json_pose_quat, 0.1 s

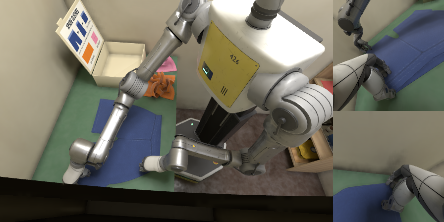R 766 11 797, 0 0 -100, 91 42 0, 45, tips 14 20 134, 25 81 135, 6 82 135, -11 82 131. L 437 94 797, 0 0 -100, -86 50 0, 45, tips 14 -21 134, 25 -82 135, 6 -81 135, -11 -82 131. Base. Camera 480 268 1654, -25 -43 -87, -89 45 3
{"right": {"position": [0.766, 0.011, 0.797], "rotation": [0.002, 0.540, 0.842, -0.001], "gripper": 0.045, "thumb": [0.014, 0.020, 0.134], "index": [0.025, 0.081, 0.135], "middle": [0.006, 0.082, 0.135], "ring": [-0.011, 0.082, 0.131]}, "left": {"position": [0.437, 0.094, 0.797], "rotation": [0.000, -0.499, 0.867, -0.001], "gripper": 0.045, "thumb": [0.014, -0.021, 0.134], "index": [0.025, -0.082, 0.135], "middle": [0.006, -0.081, 0.135], "ring": [-0.011, -0.082, 0.131]}, "base": [0.000, 0.000, 0.000]}

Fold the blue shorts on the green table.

{"right": {"position": [0.766, 0.011, 0.794], "rotation": [0.000, 0.540, 0.842, -0.002], "thumb": [0.013, 0.020, 0.134], "middle": [0.006, 0.082, 0.136], "ring": [-0.011, 0.083, 0.131]}, "left": {"position": [0.438, 0.094, 0.796], "rotation": [0.000, -0.499, 0.867, 0.000], "thumb": [0.013, -0.020, 0.134], "index": [0.025, -0.081, 0.136], "middle": [0.006, -0.082, 0.135], "ring": [-0.011, -0.083, 0.131]}}
